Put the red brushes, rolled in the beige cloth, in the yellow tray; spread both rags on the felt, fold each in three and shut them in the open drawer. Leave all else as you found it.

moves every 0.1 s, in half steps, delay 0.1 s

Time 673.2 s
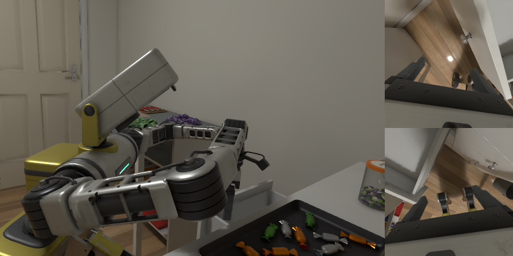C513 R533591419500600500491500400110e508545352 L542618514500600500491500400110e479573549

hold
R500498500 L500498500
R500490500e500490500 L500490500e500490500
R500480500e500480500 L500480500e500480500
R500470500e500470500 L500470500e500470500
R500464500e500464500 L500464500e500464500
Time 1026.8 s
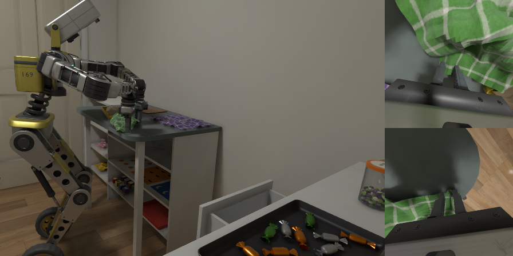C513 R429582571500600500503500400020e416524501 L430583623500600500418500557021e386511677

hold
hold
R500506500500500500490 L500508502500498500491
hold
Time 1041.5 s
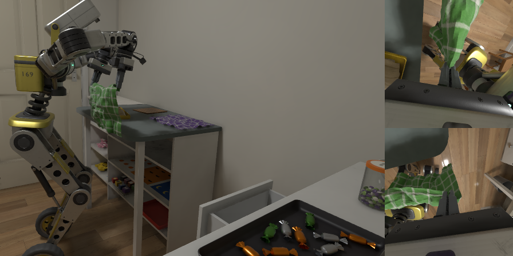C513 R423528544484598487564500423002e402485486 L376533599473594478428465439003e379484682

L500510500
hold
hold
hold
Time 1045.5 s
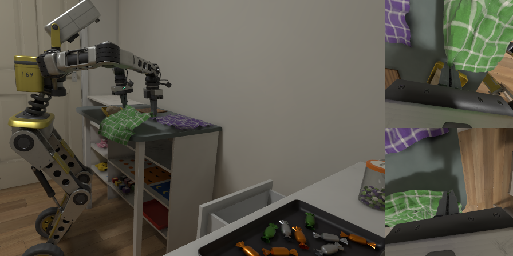C513 R461561581508599507564500423002e422493513 L411564634515598513424520438003e375490690

R539536535503500495500e514514540 L538528533505498495500
R539536535503500495500 L536530532503500495500
R539536535503500497500 L535530534504500493500
R539532535503500497500 L536526532506500493500
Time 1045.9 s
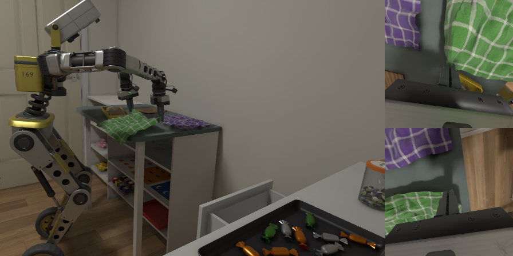C513 R468568588511599509564500423002e426497522 L418569640519597516425524438003e375493692

R540526533 L536520531
R538520533 L535514528
R536516532 L534512530
R535514528 L531510527
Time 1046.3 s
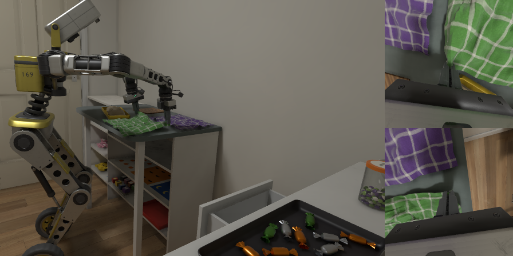C513 R477574596512599510564500423002e428502533 L426574647521596518426528439003e375496692

R523508517 L519506516
R509504506 L507502506
hold
hold
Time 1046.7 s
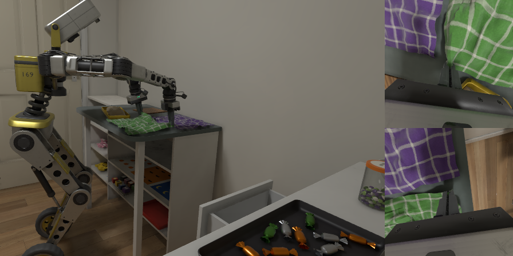C513 R481575599512599510564500423002e428506540 L430575651521596518426528439003e375498693

hold
R500506500498500502500 L498506498495500505500
R502514500495500505500 L495512495489500512500
R502518502494498507500 L495516495487500513500e502508498
R502516502494498507500 L495516497489500514500
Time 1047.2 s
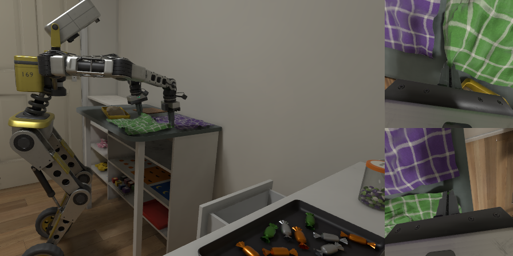C513 R481577599511599508564500423002e428507542 L429576650517597514425522438003e374499693

R502514500494500509500 L493516496488500516500
R502516502492500508500 L493518494486500515500
R502514502492500508500 L495518495487498513500
R500512502492500508500 L493518494489500514500
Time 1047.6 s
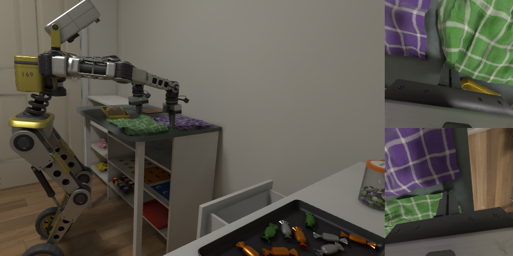C513 R482580599504600504564500423002e427510549 L428580649507600505423509436003e375502693

R500508500 L497510495492500508500
L498504498497500503500
L498500500
hold
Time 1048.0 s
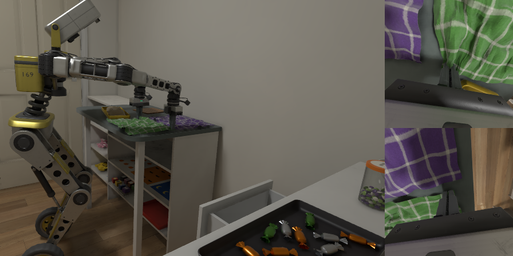C513 R482582599501600500564500423002e426513555 L428582648501600499423500436003e375505693

hold
R500502500
R500504500500500500509 L500502500500500500510
R503504497 L505504505
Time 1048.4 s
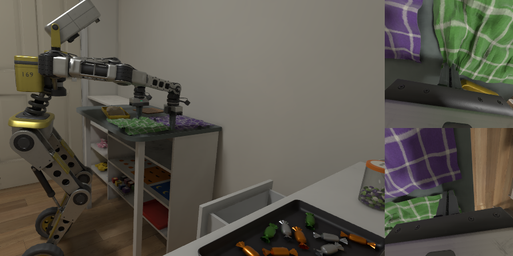C513 R482582599501600500564500423002e426513555 L427582648501600500423500436003e375504693

R508502493500500500512 L508502508500500500512
R508502490 L509500506
R506500491500500500508 L509500506500500500508
R506502491 L509502506
